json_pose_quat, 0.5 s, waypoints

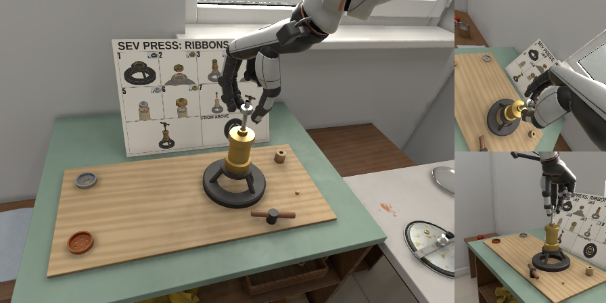R 762 -132 239, -1 -1 -100, 96 29 -1, 35, tips 21 38 176, 34 95 178, 9 95 178, -14 57 94, -30 56 84. Camera 343 163 559, 64 -40 -65, -46 -88 10
{"arm": {"position": [0.762, -0.132, 0.239], "rotation": [0.000, -0.597, -0.802, 0.006], "gripper": 0.035, "thumb": [0.021, 0.038, 0.176], "index": [0.034, 0.095, 0.178], "middle": [0.009, 0.095, 0.178], "ring": [-0.014, 0.057, 0.094], "little": [-0.030, 0.056, 0.084]}}

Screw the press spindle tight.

{"arm": {"position": [0.763, -0.132, 0.240], "rotation": [0.004, -0.296, -0.955, 0.000]}}
